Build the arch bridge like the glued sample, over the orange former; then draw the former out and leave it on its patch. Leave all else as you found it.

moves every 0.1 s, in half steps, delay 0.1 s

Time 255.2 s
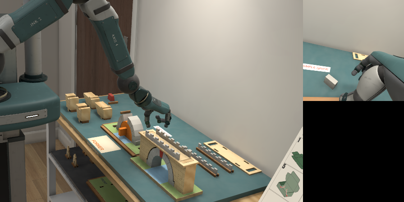C520 R521651614502593538600497503032t515514625i515577626m507543574e452526569

R513546526527522505500t500504500
R504530513516512501500i500496499
R501510504506504499500i500500499
Ri500501500
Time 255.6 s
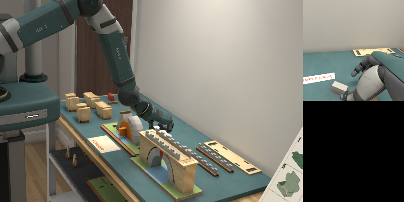C520 R524658619506585553599500488026t515518625i515574625m507543574e457536573

hold
R500504502
R502520512500498500500
R502536522500496500500
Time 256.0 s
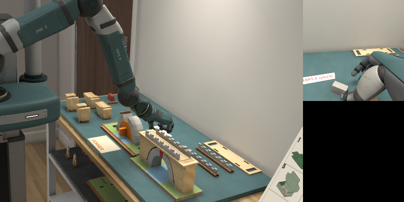C520 R524659620506585553599500488027t515518625i515576625m507543574e457537574

R502536524500496500500
R501528518
R500520512500498500500
R500514510
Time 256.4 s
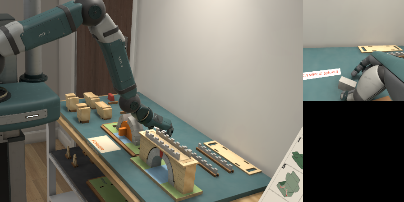C520 R525666624505585553600500491027t515518625i515576625m507543574e459543577

R499510506
R500502502
hold
Rt500506500i500495500
hold
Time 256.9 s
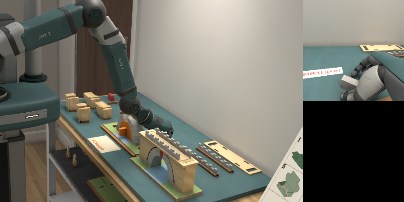C520 R525668625504585553600500491027t515518625i515576625m507543574e460546578

Rt500506500i500495500
Rt500505500i500495500
Rt500505500i500495500
Rt500505500i500495500
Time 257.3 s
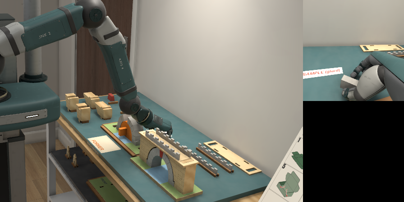C520 R525668625504585553600500491017t515525625i515570625m507543574e460546578

Rt500506500i500495500
Rt500505500i500495500
Rt500505500i500495500
Rt500506500i500494500
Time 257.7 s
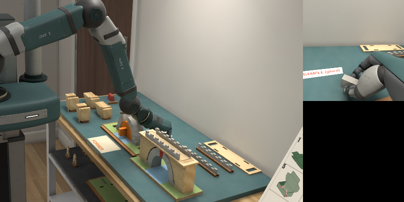C520 R525668625504585553600500491008t515531625i515564626m507543574e460546578

Rt500504500i500496500
Rt500505498i501496498m500500499
Ri501496498m500500497
hold
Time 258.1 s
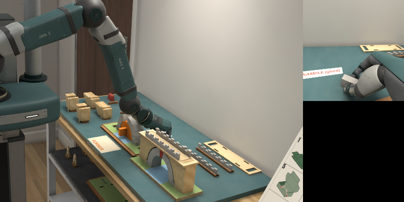C520 R525667625505585553600500491005t515533625i515562626m507544574e460545578

R500498500m500500497
R498482502m500500497
R497466509500498500500
R495452527500494500500
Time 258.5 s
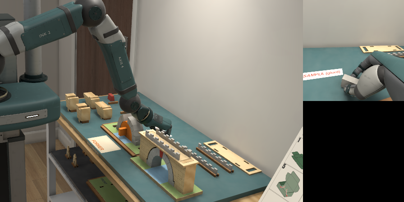C520 R525665626504585553600500491005t515533624i516562625m507544570e459544578

R493448550500492500500
R489462575500488500500
R486484594500484500500
R485502598500484500500
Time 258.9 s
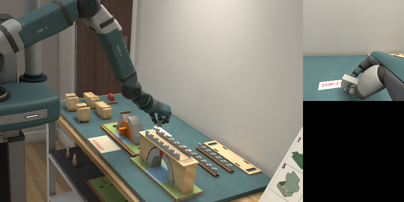C520 R523656636501585553600500497005t515533624i516562625m507544569e455539580

R486516592500486500500
R490530569500490500500
R492538544502494500500
R494536523
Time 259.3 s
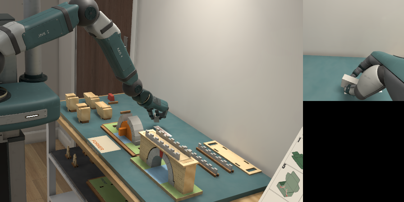C520 R520661656496585552600500508005t515533624i516562625m507544569e453546588

R498530513500498500500
R499522504
R498516500t501503499i500497499
R500508500t500501500i500499500
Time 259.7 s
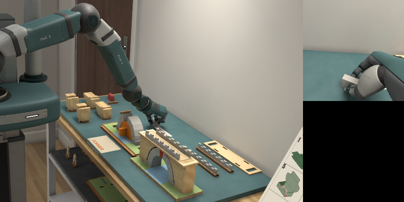C520 R520667658495585552600500509005t515533624i516562625m507544569e454553591

Rt500499500i500501500
Rt500497500i500503500
Rt500495500i500505500
Rt500485500i500514500m500500502
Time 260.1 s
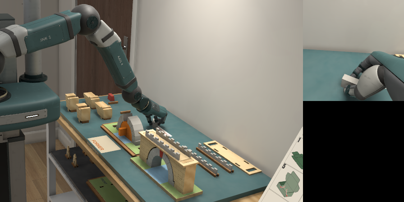C520 R520668658495585552600500509008t515531624i516564625m507544569e454554591

Rt500488500i500511500
hold
Rm500500504
hold
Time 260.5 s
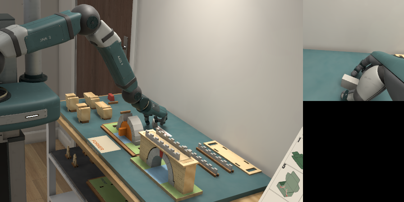C520 R520668658495585552600500509026t515518624i516576625m507544571e454554591

hold
hold
R501488492
R501474484500502500500
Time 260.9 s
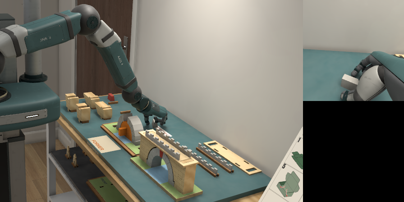C520 R520668658495585552600500509027t515518624i516576625m507544574e454554591

R507464472498502498500
R513460461493500497500
R525464449487498498500
R533472443486498499500
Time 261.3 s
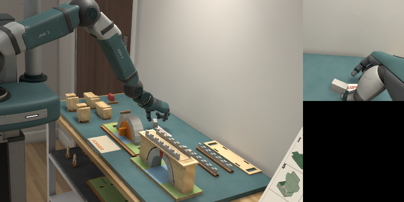C520 R522660651496587549600499509027t515518624i516576625m507544574e454547588

R524486463
R508496486496500501500
hold
hold
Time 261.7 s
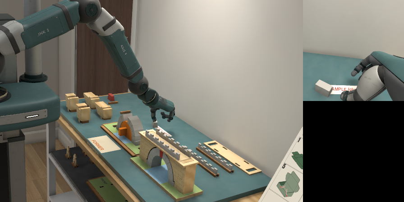C520 R526657645496590544600500509027t515518624i516576625m507544574e455543584

B499500500
B491500500
B479500500
B472500500
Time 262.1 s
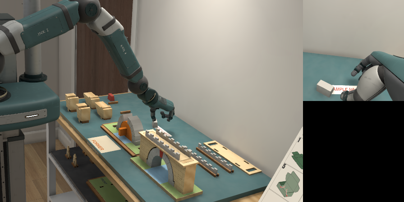C520 R525657646496590544600500509027t515518624i516576625m507544574e454543585

B476500500
R502500498
hold
hold
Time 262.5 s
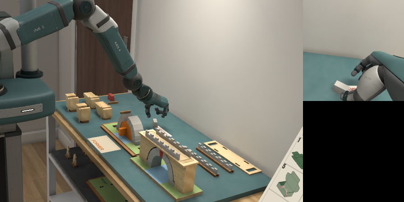C520 R521657654496590544600499509027t515518624i516576625m507544574e450543593

hold
hold
hold
hold
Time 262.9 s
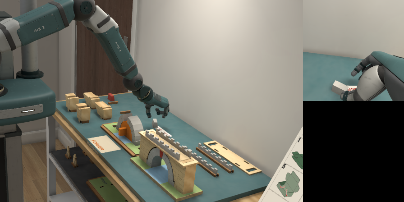C520 R521657653496590544600500509027t515518624i516576625m507544574e450543592

hold
hold
hold
R500500500502502502500
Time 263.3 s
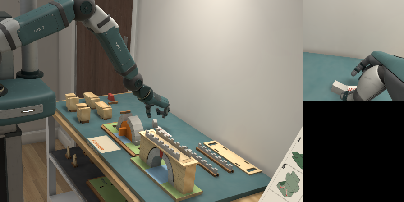C520 R521657653496590544600500509027t515518624i516576625m507544574e450543592

R498498500
R498498500502502500500
hold
hold
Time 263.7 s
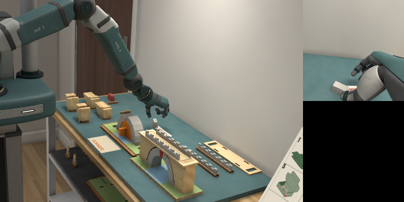C520 R521657654497589546600500508027t515518624i516576625m507544574e450543592

R497522509
R497540519500498500500
R500540520500498500500
R499530514
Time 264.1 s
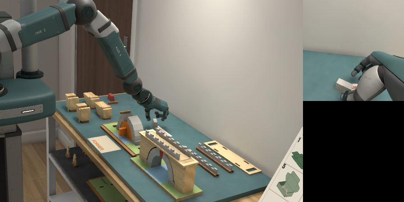C520 R521663656496589546600500509027t515518624i516576625m507544574e451547594

R498522511500498500500
R499516508
hold
R498502500
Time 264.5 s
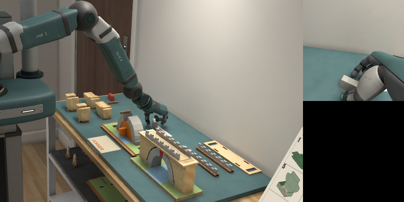C520 R520667658495589545600500510027t515518624i516576625m507544574e451552596

Rt500506500i499495500
R500500500
Ri500495500
Rt500504500i500495500
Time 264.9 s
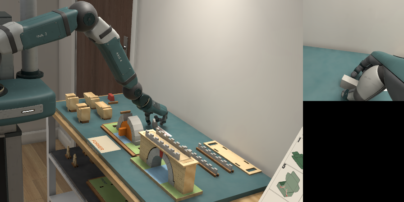C520 R520667658495589545600500510020t515523624i515572625m507544574e451552596

Rt500504500i500495500
Rt500504500i500495500
Rt500504500i500495500
Rt500504500i500495500
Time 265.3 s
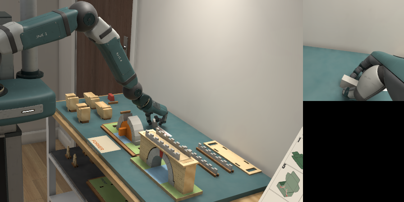C520 R520667658495589545600500510013t515527624i515567625m507544574e452552596

Rt500504500i500495500
Rt500504500i501495500
Rt500504500i501495500
Rt500501500i500499500
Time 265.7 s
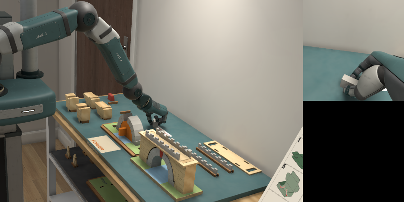C520 R520667658495589546600500510007t515531625i516561626m507544574e452552596

Rt500504499i500496499m499500499
Rm500500497
Rt500506499i501494499
Rm500500497
R500496500m500500497
R498482498m500500497
R495462497
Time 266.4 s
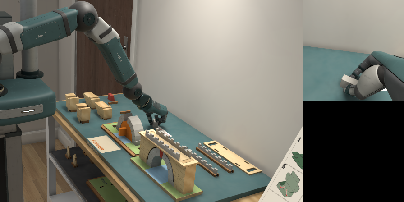C520 R521667658495589546600500510006t515531625i516561626m506544570e451552596

R493436493
R488416490
R474408480
R462412468
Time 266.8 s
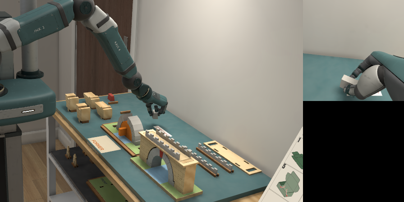C520 R519654657496589546600500510006t515531625i516561626m507544569e448541593

R443436453
R429462442500502500500
R421482435
R417494432
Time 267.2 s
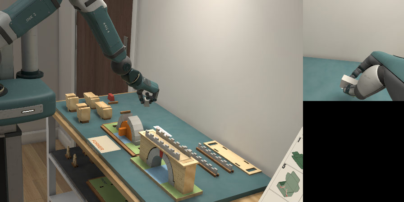C520 R508640647496589546600499509006t515531625i516561626m507544569e439524586

R417500432
R417500432498502502500
R417502432
R417508432500502502500
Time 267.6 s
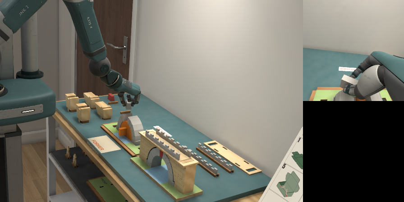C520 R490639632497589546600500508006t515531625i516561626m507544569e432514580

R419524435
R427542442500502500500
R446566457t501505498
R466584471
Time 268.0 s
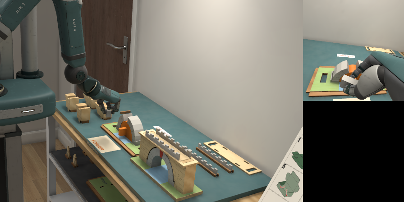C520 R473644618497589546600500506006t515531625i516561626m507544569e431513579

R481584483
R488568490
R491550494
R493536495
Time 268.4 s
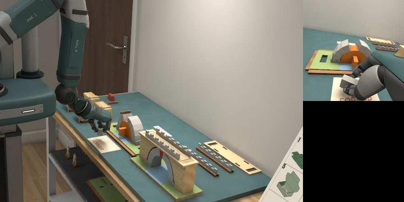C520 R467661614497589546600500506006t515531624i516560626m507544569e443527586

R497526496
R502518498t501504500i500496499
Rt500501500i500499500
R500502500t500499500i500501500
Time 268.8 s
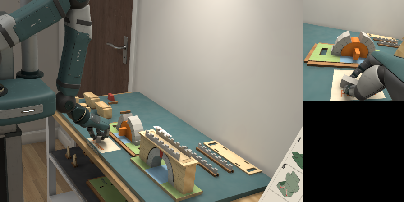C520 R467667613497589546600500506006t515531624i516561626m507544569e447534589

Rt500497500i500503500
Rt500495500i500505500
Rt500485500i500518499m500500502
Rt500489500i500514499m500499503
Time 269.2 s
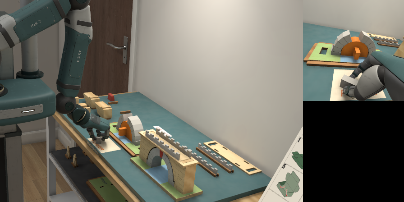C520 R467667613497589546600500506010t515528625i516563626m507544568e447534589

Rt500493499i500509499m500499504
Rm500500504
hold
hold
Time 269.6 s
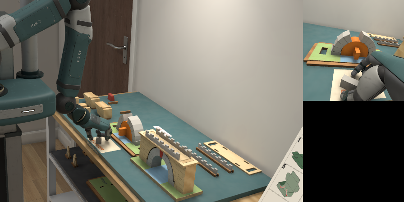C520 R467667613497589546600500506026t515518624i516576625m507543572e447534589

hold
Rt500500501
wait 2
R501484492500502500500t500492500i500507500
R501466484498502500500
R506454489487488494500
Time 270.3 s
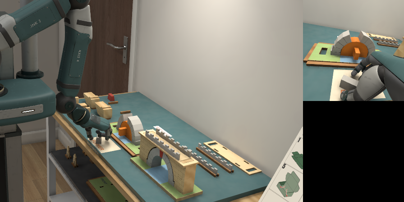C520 R467666612498589546600500506028t515517625i516577625m507543574e446533588

R512448500475472486500
R517446513468460481500
R519448525466454480500
R517450527466452478500
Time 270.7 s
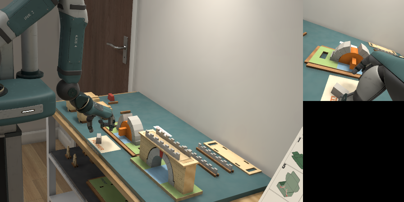C520 R469656611499595531597493524038t515510624i515583625m507543574e439520582

R515450526466452478500
R513450526466452480500
R513450526468452479500
R513452526467452477500
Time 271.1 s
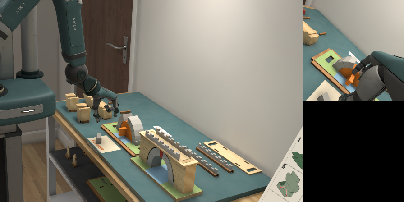C520 R473645616508599506580490559038t515510624i516583625m507543574e429511578

R513452526467452477500
R510456523470456481500
R507464517477462484500
R504480511486478490500
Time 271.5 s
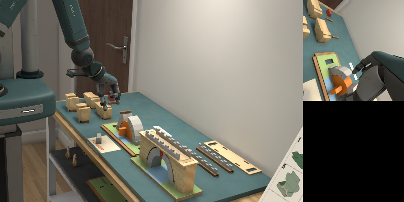C520 R476635620523597490556495583038t515510624i516583625m507543574e421505575

R501494504495492497500
hold
hold
B503500500
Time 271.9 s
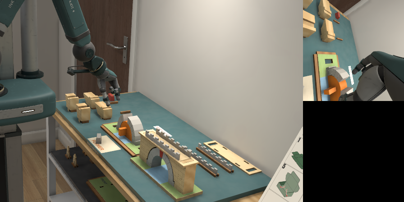C520 R477632622531594485543500590038t515510624i516583625m507543574e419504574

B512500500
B526500500
B539500500
B549500499
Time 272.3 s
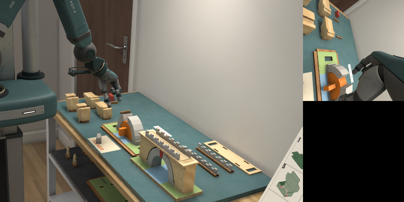C520 R480632618531594485544500590038t515510624i516583625m507543574e422504570

B556500499
B560500499
B561500500
B559500500
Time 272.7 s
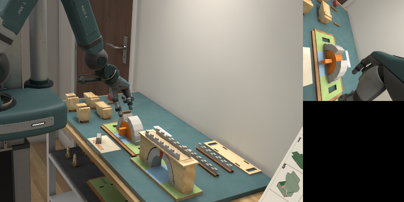C520 R490632600531594485544500590038t515510624i516583625m507543574e434504549

B554500500
B546500499
B535500499
B522500500
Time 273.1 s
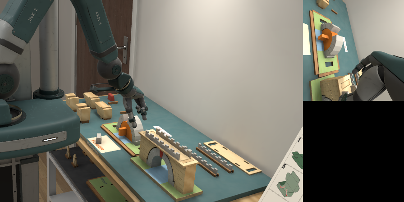C520 R504632576530594486544500590038t515510624i516583625m507543574e446504529

hold
B501500508
B499500520
B500500535
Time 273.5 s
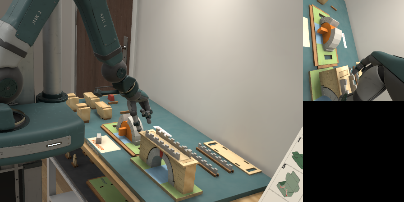C520 R507632572531594486543500590038t515510624i516583625m507543574e448504524

B500500548
R498500502 B500500559
B500500566
B500500571
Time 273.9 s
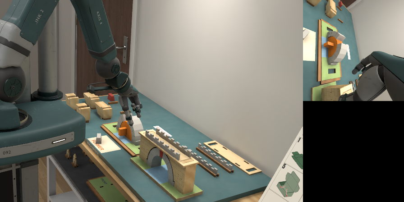C520 R497632585532594490531500595038t515510624i516583625m507543574e446504529

B500500573
B500500572
B500500567
B500500559
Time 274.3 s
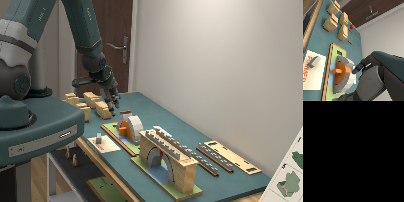C520 R479632602534594497509500600038t515510624i516583625m507543574e441504537

B500500550
B500500538
B500500525
R502498498 B500500511
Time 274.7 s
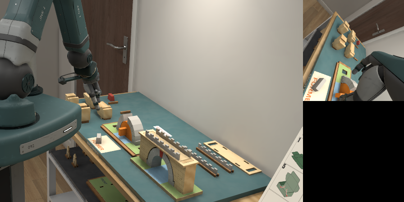C520 R465632611534594502495500600038t515510624i516583625m507543574e436504542

hold
hold
hold
hold
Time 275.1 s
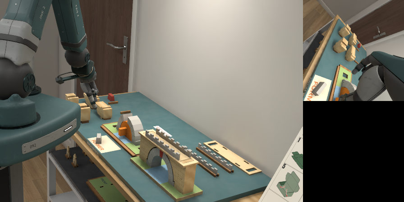C520 R462632613534594503492500600038t515510624i516583625m507543574e436504542

R498532500
R496568501500498498500
R495588505500496498500
R495588505500496498500
